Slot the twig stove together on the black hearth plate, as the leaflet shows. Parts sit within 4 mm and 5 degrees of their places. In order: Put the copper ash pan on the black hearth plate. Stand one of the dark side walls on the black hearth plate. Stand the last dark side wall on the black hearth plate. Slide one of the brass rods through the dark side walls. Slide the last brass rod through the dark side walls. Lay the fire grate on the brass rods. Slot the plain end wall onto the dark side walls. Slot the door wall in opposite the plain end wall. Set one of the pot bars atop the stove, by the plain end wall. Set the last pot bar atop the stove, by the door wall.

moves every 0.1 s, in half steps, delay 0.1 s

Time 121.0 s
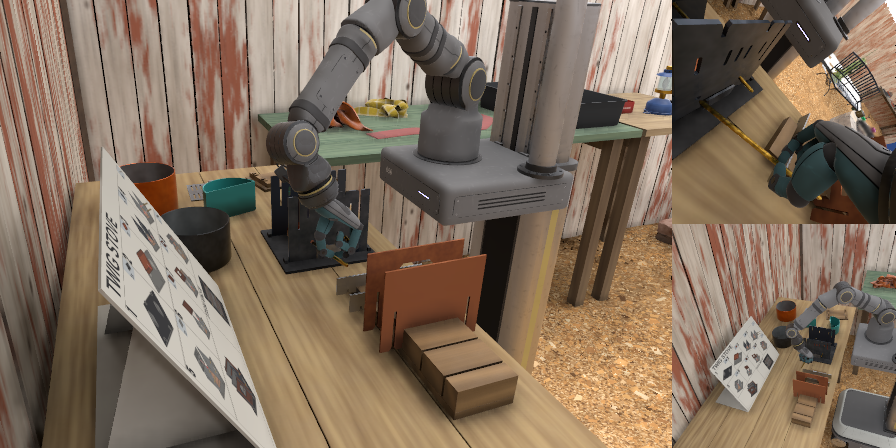C524 R503609454486598486594518528000t515531591i516543592m506538552e525513501

R498500508
R497500510
R496502511
R495502513
R495502513
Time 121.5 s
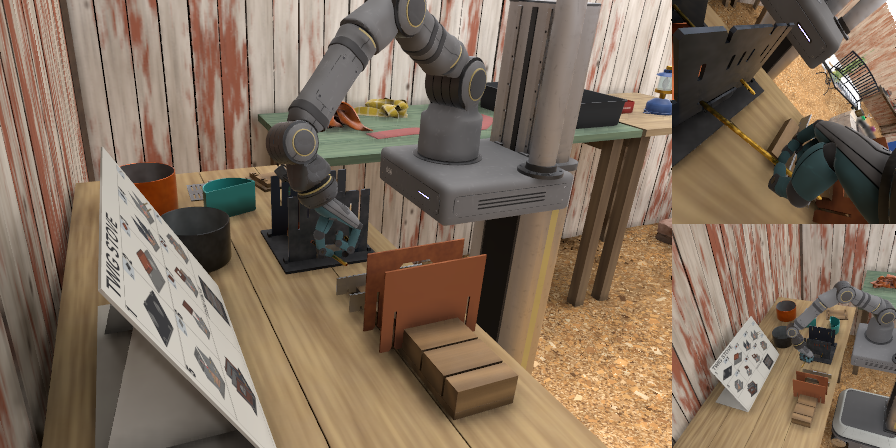C524 R502610456485598486595518527000t515531591i516543592m506538552e525513502

R496500511
hold
hold
hold
hold
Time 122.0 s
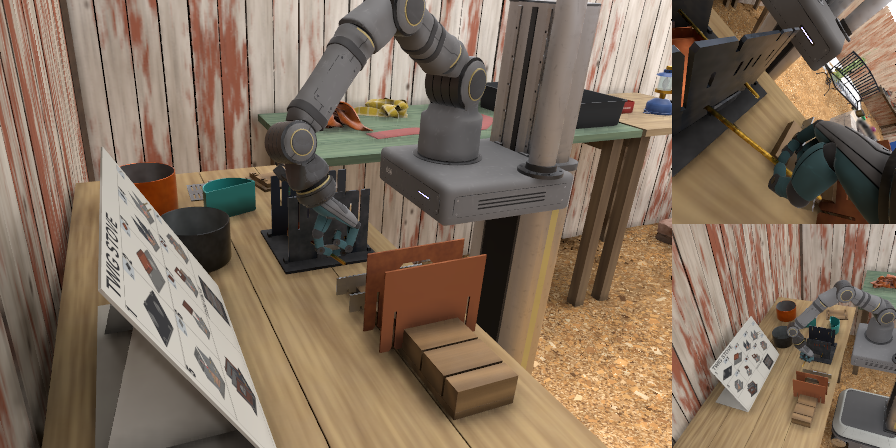C524 R502610458485598486595518527000t515531591i517543592m506538552e525512502

R496502511
R490506524500498500500
R484510539503498499500
R481514552506498501500
R477520559515500506500
R475524562523500509500
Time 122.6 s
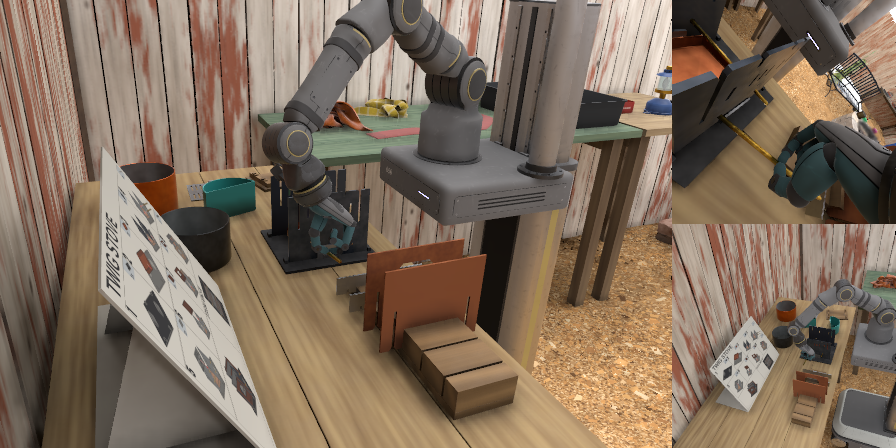C524 R499612464485598488594518528000t515531591i517543592m506538552e523512504

R476524560526500511500
R478518557526500511500
R481512549523500509500
R486506540517500507500
R489502526510500503500
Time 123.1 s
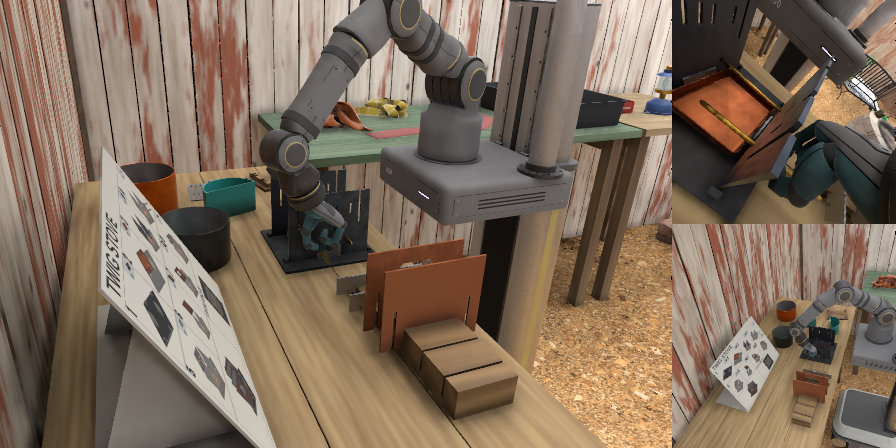C524 R495616476479598504593519531000t515531591i517543592m506538552e523513502

R494500518
R497500510
hold
hold
hold
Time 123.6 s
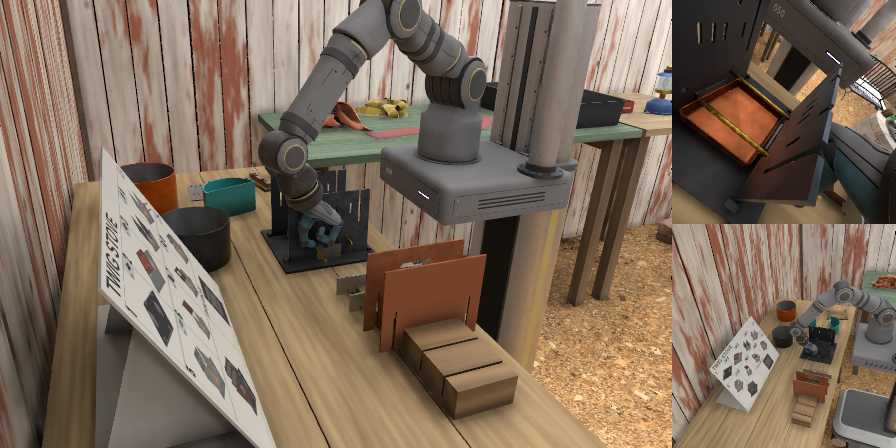C524 R494616479478597507593519532000t515531591i517543592m506538552e523513502

Rt501507497i501492494
Rt500502499i500497498
Rt500499500i500501500
Rt500499500
Rt500498500i500502500
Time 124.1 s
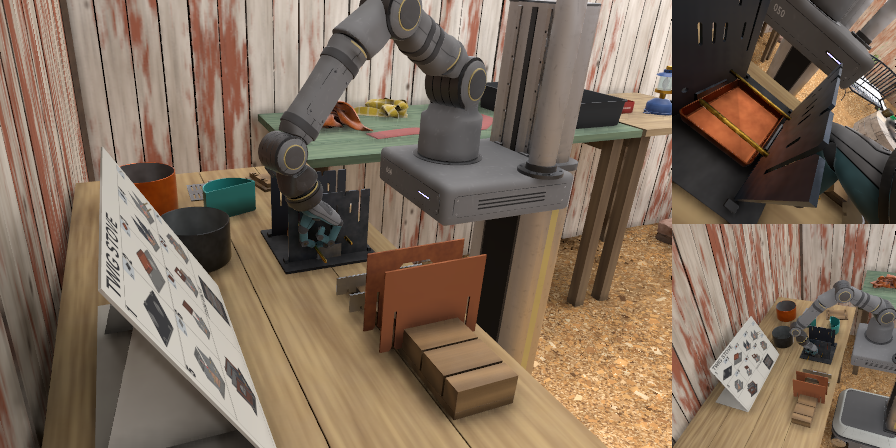C524 R494616479478597507593519532000t515530591i516544592m506538552e523513502

Rt500497500i500503500
Rt500493501i499507500m500500502
Rt500492500i499510500m500499505
Rt500495499
Rt500499499i499504499m500500505
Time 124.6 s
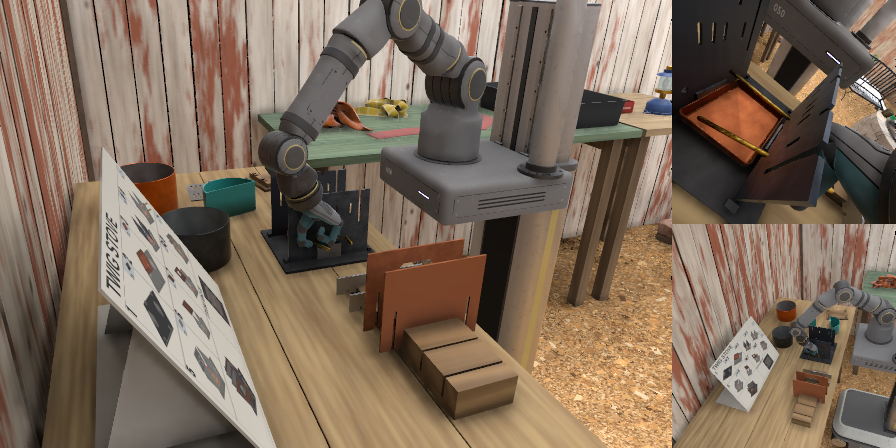C524 R494616479478597507593519532009t515523591i516552592m506537556e523513502

Rt500502500m500500505
hold
Rm500499503
hold
hold
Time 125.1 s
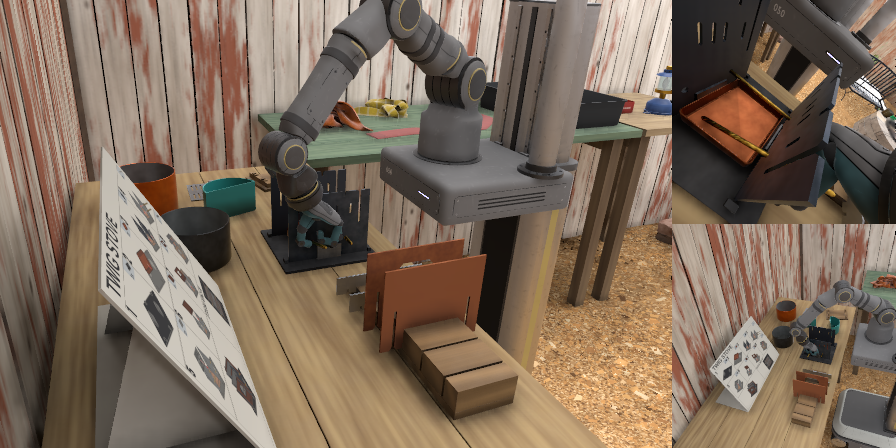C524 R494616479478597507593519532009t515524591i515554591m506537562e523513502

hold
R501494494494500499500
R506490485489498496500
R511486474483496493500e503490506
R513482466479496492500e503488506
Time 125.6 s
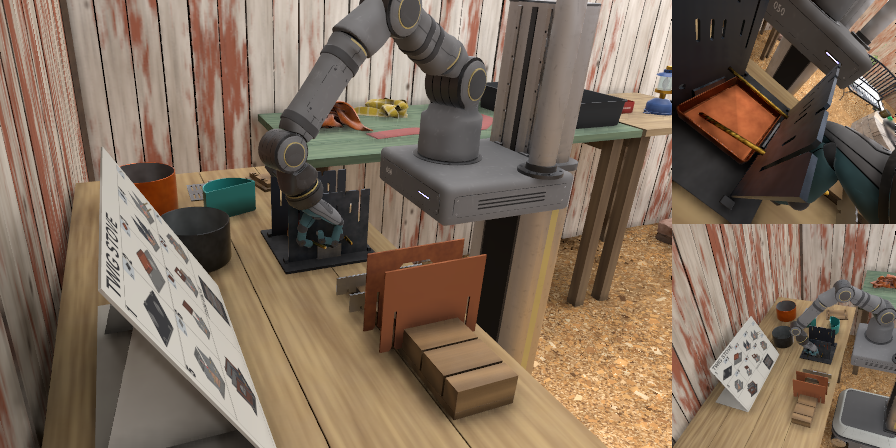C524 R494616477479598504593519532009t515524591i515554591m506536562e523513503

R515482462477496491500
R515482462477496491500
R513484470481496493500
R508488479485498494500
R504492489
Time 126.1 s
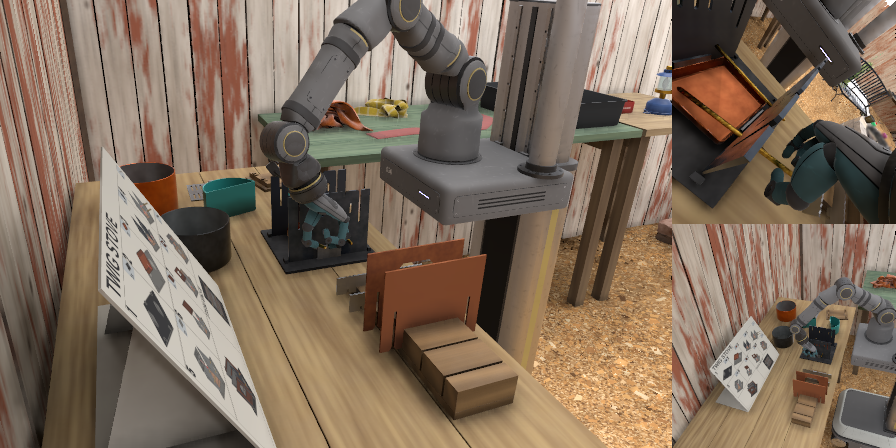C524 R498612469485598488593518532009t515524591i515554591m506536562e523510505

R500496496
hold
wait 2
Rt500504499i500495500
hold
Rt500504500
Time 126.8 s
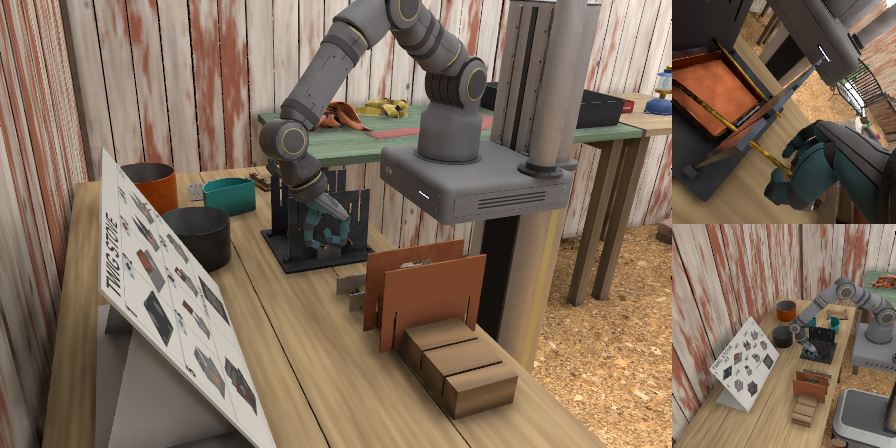C524 R498612468486598486593518531006t515526590i515552591m506536562e523510505

Ri501495500
Ri501495500
Rt500502500i501495500
Rt500503500i500495500
Rt500504500i500496500
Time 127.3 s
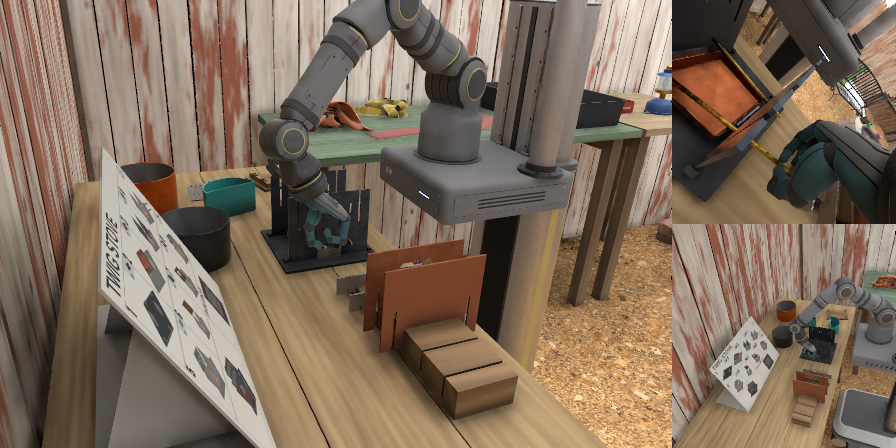C524 R498612468486598486593518531000t515529591i516545592m506536562e523510505

Rt500500499i500500499
Rt500502498i500498498
Rt500505496i501495496m500500498
Rt500506497i501494497m500500497
hold
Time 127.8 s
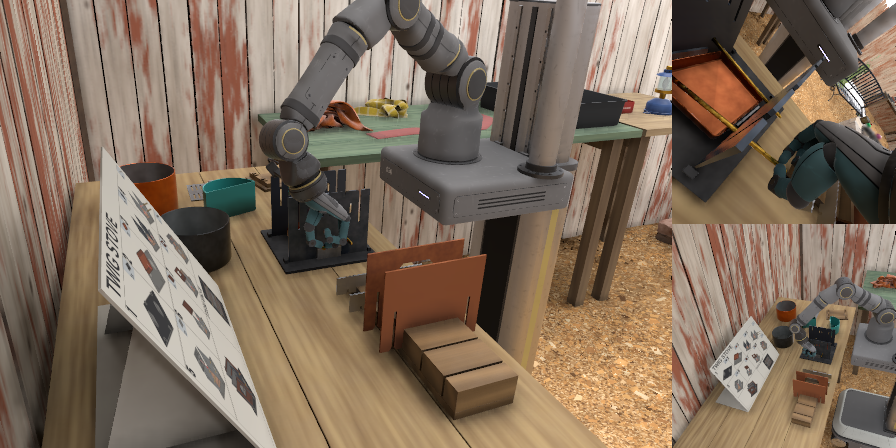C524 R498612468486598486593518531000t515530590i516544591m506536561e523510505

Rt501507497i502493497m500500497
Rm500500497
Ri501493496
Rt500508496m500500497
hold
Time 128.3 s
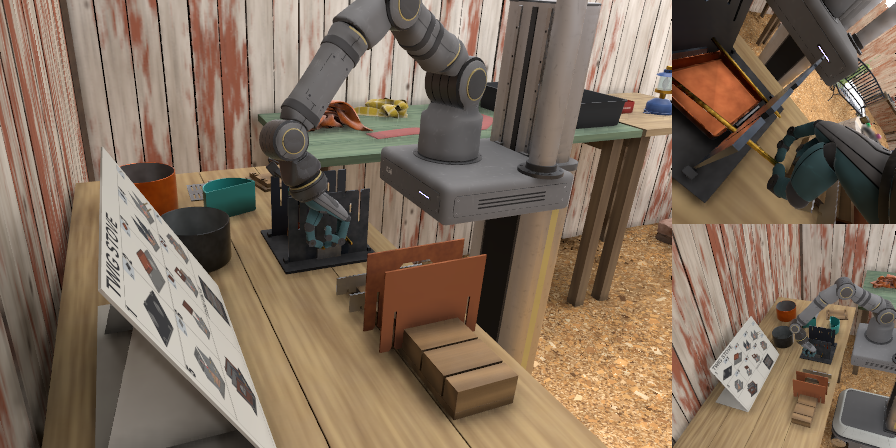C524 R498612468486598486593518531000t516529591i522544593m506536557e523510505

hold
R499502497505500503500m500500498
R500506496510500506500
R501510494520500509500t501508496i496492494m500501498
R501514494525500512500
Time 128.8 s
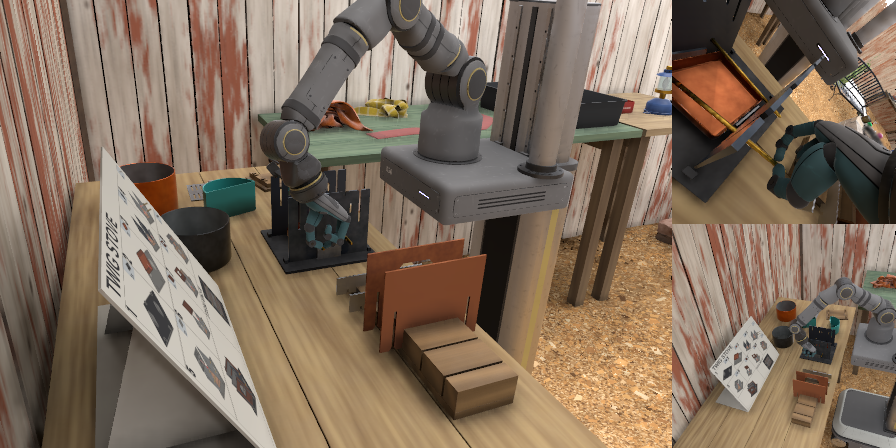C524 R498612468484598490593519531000t515529591i522544593m506536554e524511504

R499518497530500513500
R500518500530500513500t502508496i501494496
R498516503524500510500
R500510504517500507500
R497506505511500504500i499493495
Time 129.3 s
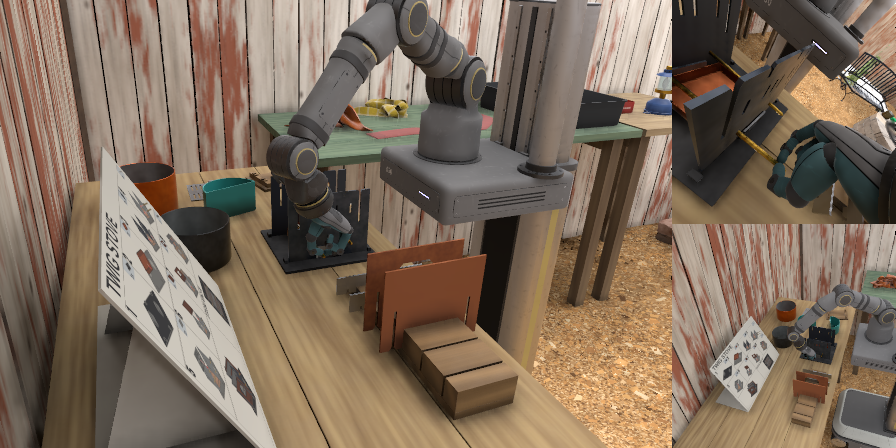C524 R498616468476597508592520535000t516530591i520544592m506537553e526517497

hold
Ri497492494
hold
hold
R500500504500498500500t502508496i500493496
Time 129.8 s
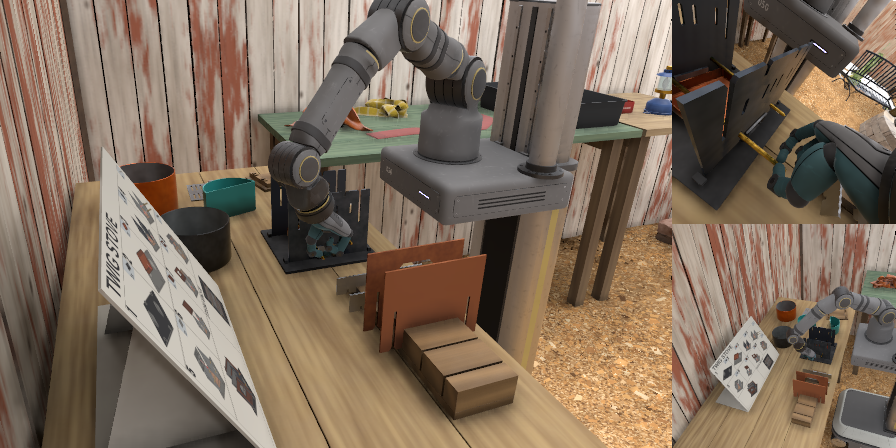C524 R497616468475596512591520535000t516530591i517544591m506537553e526518496

R500500507500496500500
R499500509
R498500508
R498498508
hold
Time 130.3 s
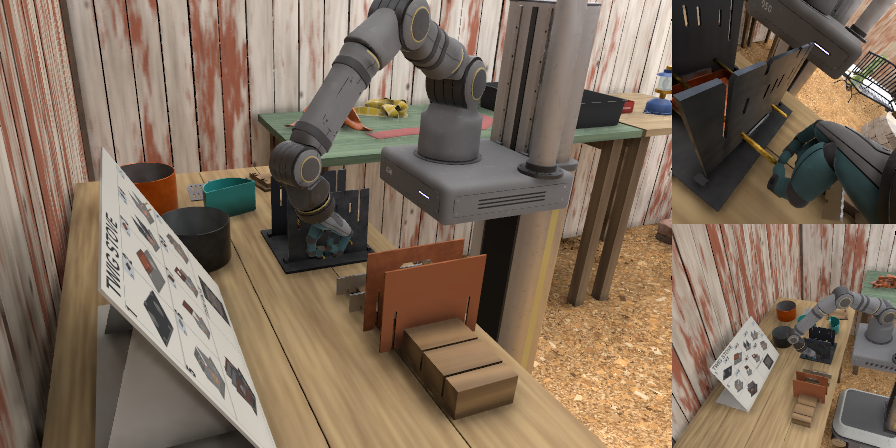C524 R497616469474596512591520537000t515530591i516544591m506537553e526517496

hold
R499500502
hold
hold
R501500503498498499500
R501498503500496500500
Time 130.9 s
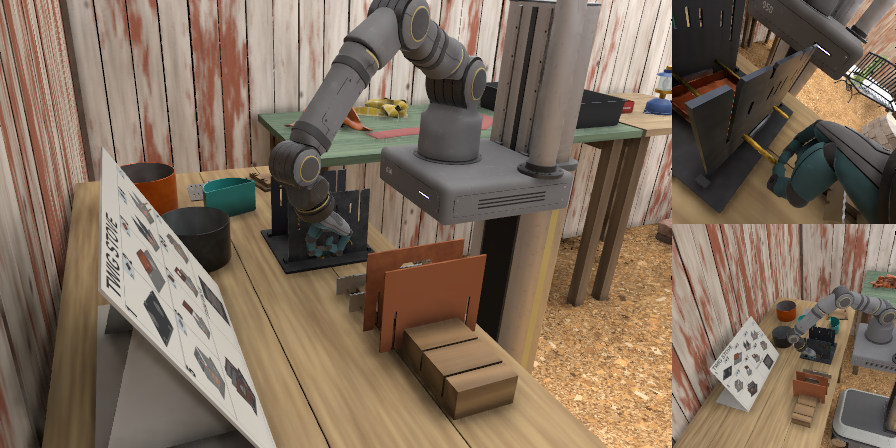C524 R497616470475596511591520537000t516530591i516544591m506537553e526517497

R502498504500494500500
R500498504
R499500506
R497500510
R496500511
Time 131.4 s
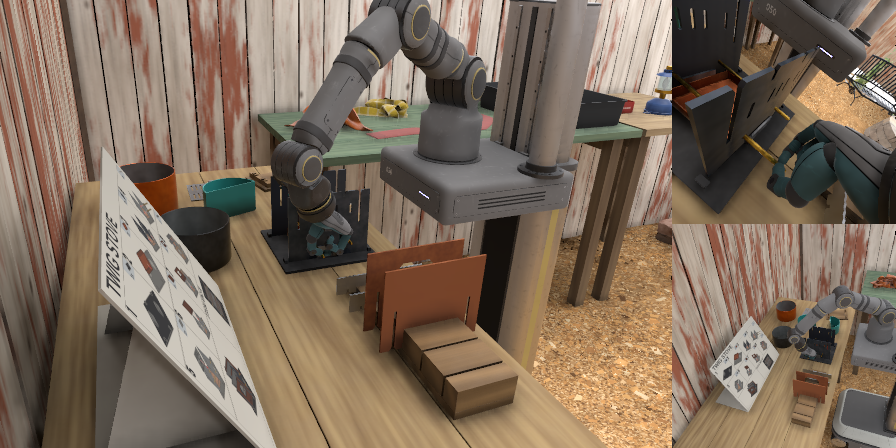C524 R497616470474596511590520540000t516530591i516544591m506537553e527517497

R494498515
R494500515
R493500517
R494500515
R493500517
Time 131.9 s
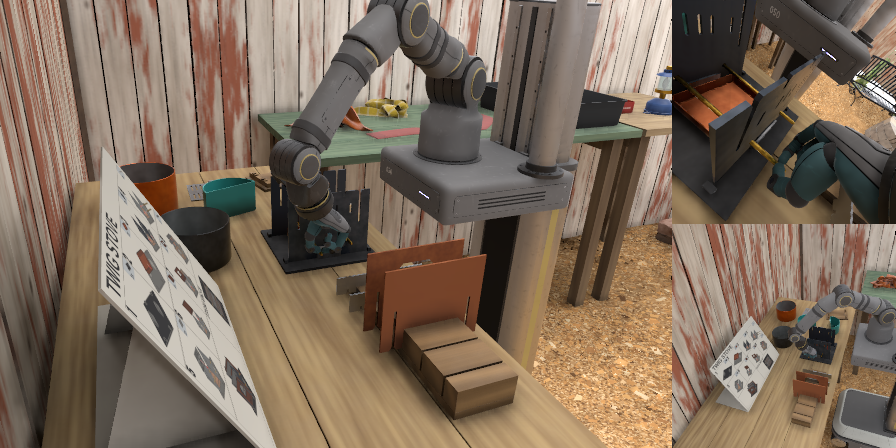C524 R496616473474596511590520540000t516530591i516544591m506537553e526516498

R495500516
R494500518
R493500517
R493500517
R493500517
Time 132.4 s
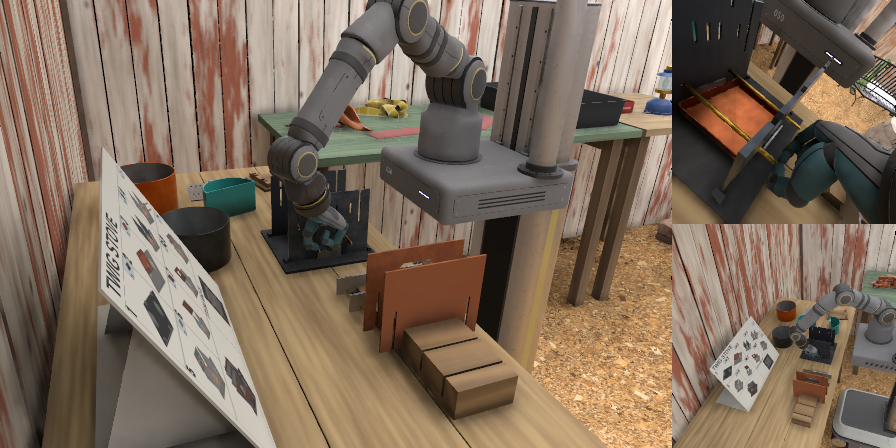C524 R495616476474596511590520540000t516530591i516544591m506537553e526515499

R494500515t500508496i501494497
R495500513
hold
hold
hold
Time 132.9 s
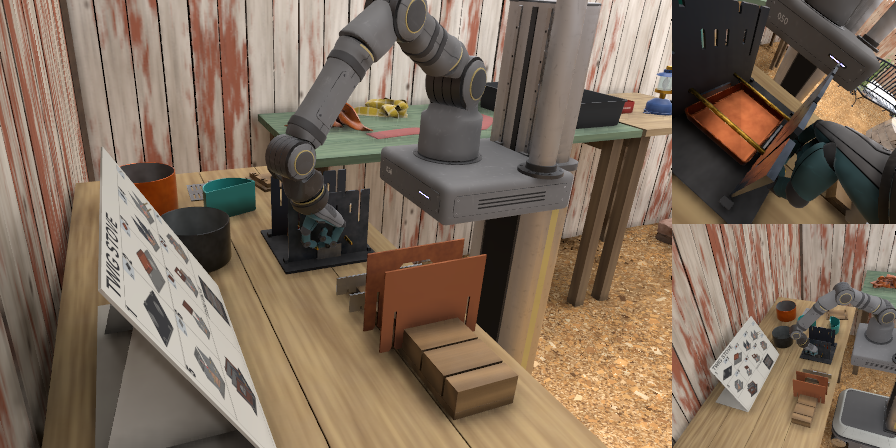C524 R494616478474596511590520540000t516530591i516544592m506537553e525514500

hold
Rt500504498i501497498
Rt500499500i500499500
Ri500501500
Rt500498500i499502500
Rt500497500i499503500
Rt500497500i499504500
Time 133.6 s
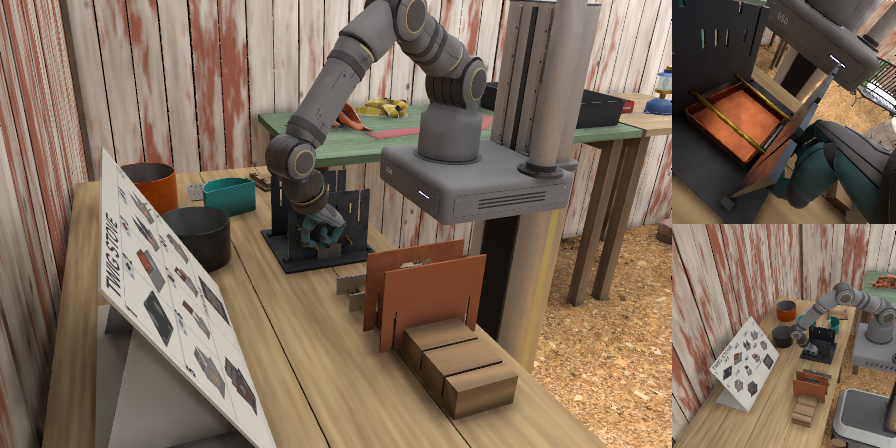C524 R494616478474596511590520540000t516528591i516545592m506537553e525514500

Rt499494500i499509500m500499504
Rt499497500m500499506
Rm500499507
Rm499500505
R500496500t500501500m499500504
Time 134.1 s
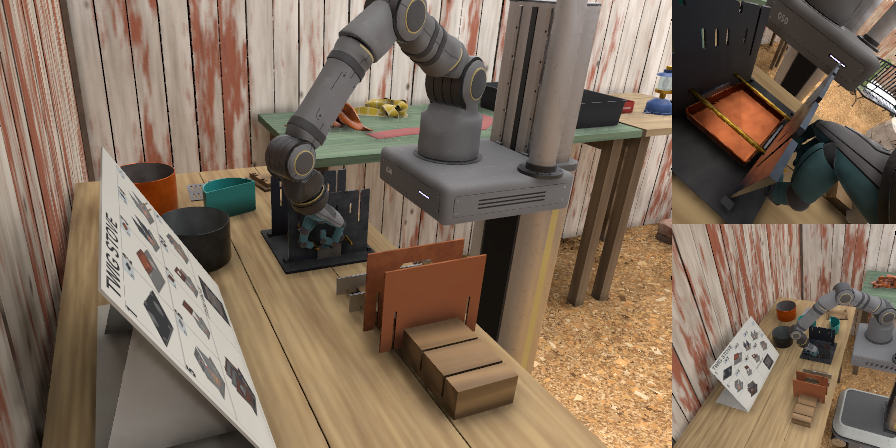C524 R494616478474596511590520540008t515524591i515554592m506536559e525514500

R501492498
R503480490
R507468481
R512444472e523478500
R513416466e530468504
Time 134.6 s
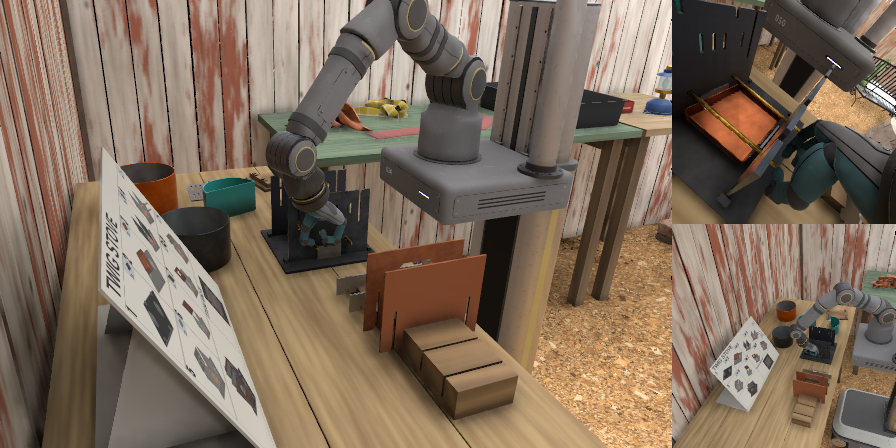C524 R495613476474596511590520540008t515525591i515554592m505536562e527512500

R513410470
R507428481
R502456492
hold
hold
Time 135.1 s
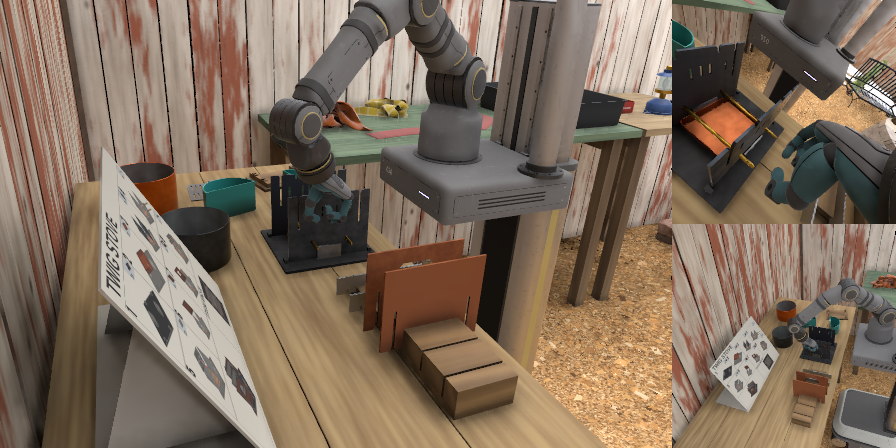C524 R497599471474596511590520540008t515525591i515554592m505536562e531507501

hold
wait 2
Rt500497503i499503505m500501504
Rt500488511i498514512m499504519
Rt500475514i500525513m499523537
Rt500471509i502526507m499544538
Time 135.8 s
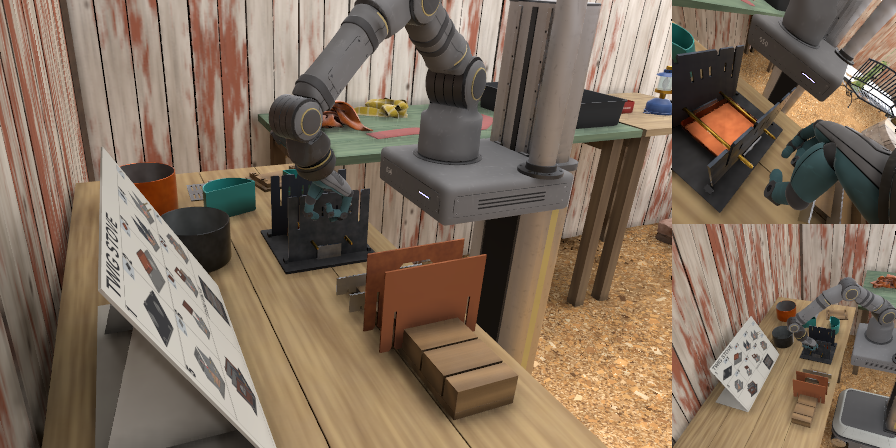C524 R497599471474596511590520540019t515518598i513564601m504536573e531507501

Rt499477502i503517501m501545524
Rt498487499m499531508
Rt498493499i502505499m499517500
Rm499509499
Rm500505500
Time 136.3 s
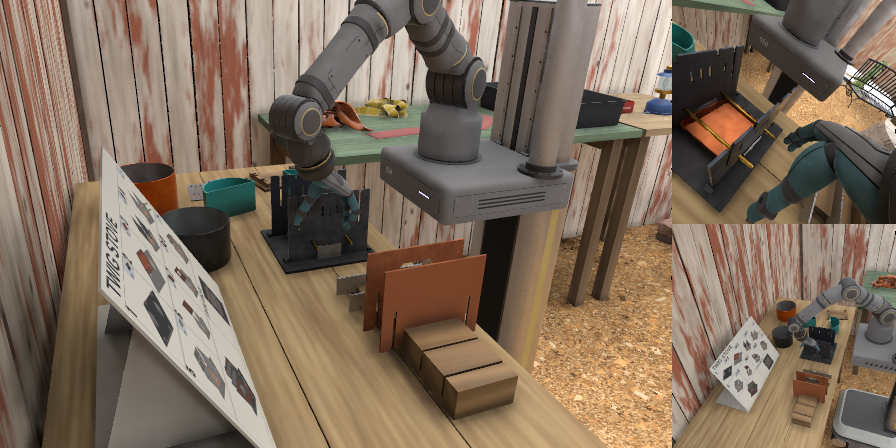C524 R497599471474596511590520540081t513490603i517588604m503586605e531507501

hold
Rt500503501i501499501m500499501
R499480502t500511501i500490501m500492500
R498450503500502500500t500516501i500485501m500488500
R489414515498510499500m500489499
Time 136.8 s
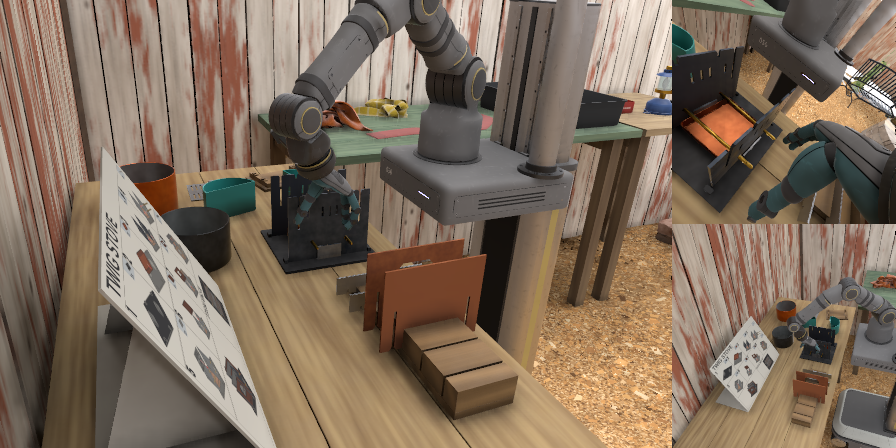C524 R497598471474596511590519540075t513496605i518583606m503585606e531507502

R477386531499524497500t500511500i500490500m500489500
R460386553499540495500t500512500i500489500m500488500
R446406573497556494500t500513500i500488500m500488500
R436434586495564493500i500490500m500488500
R433456591495570493500t500503500i500498500m500499500
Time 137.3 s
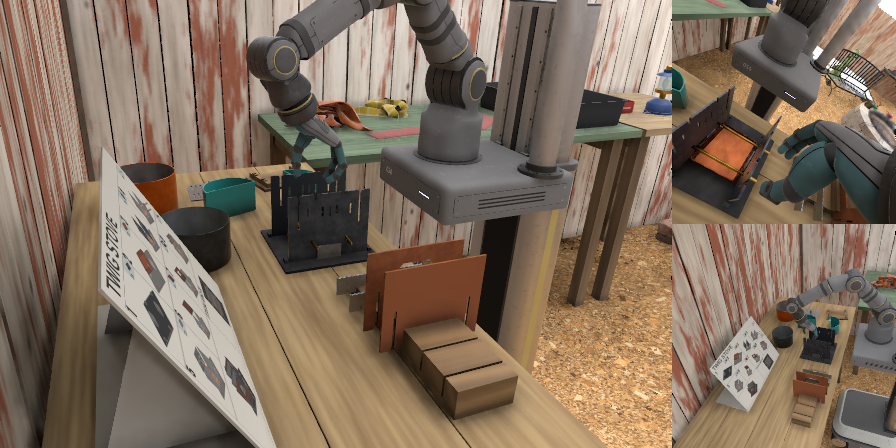C524 R489577482481597515598517513035t513516605i517563606m504565605e531499512

R430470591495570493500t500507499i500496499m500498499
R432478592495570493500t500498500i500499500m500499500e469504537
R432484592494570494500t500503499i500496499m500496499e467508536
R432488592493570496500t500499500i501500500m500498500e466510538
R432492592493570496500t500502500i500499500m500501500e464512542
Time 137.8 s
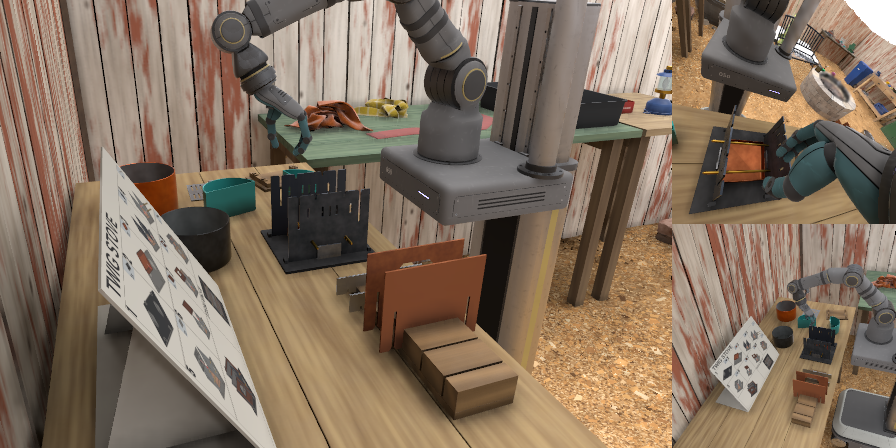C524 R476572500494598518592512463028t513519604i518559605m504562605e524500521

R432494592492570498500t500506499i500497500m500499500e463514543
R433496595492570498500t500501500i499500500m500500501e464516546
R431496594491570499500t500498500i500501500m500498500e466518547
R433498595491570499500e465520549
R434500593491570499500
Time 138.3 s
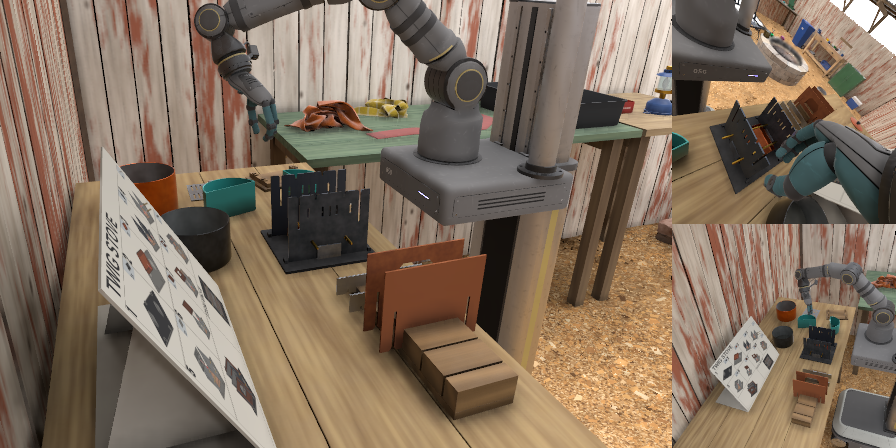C524 R463571519504599512564507423028t513520604i517559605m504561605e517503530

R434504593490570501500
R434504593492570502500
R434506593491570504500
R436508594493570505500
R436512594493570505500
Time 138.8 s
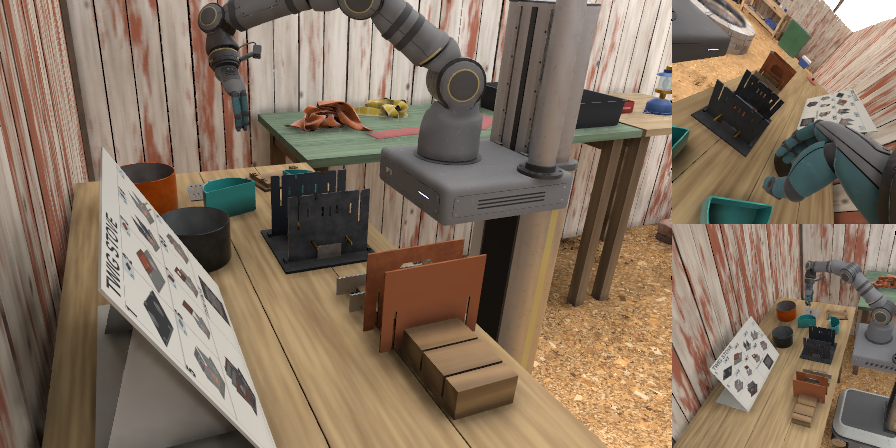C524 R449572538507600503519502402029t513519604i518560605m504560605e511508541

R437516593493570505500
R435520592494570506500
R435524592493570508500
R435534592495570509500
R437546593495570509500e485532533
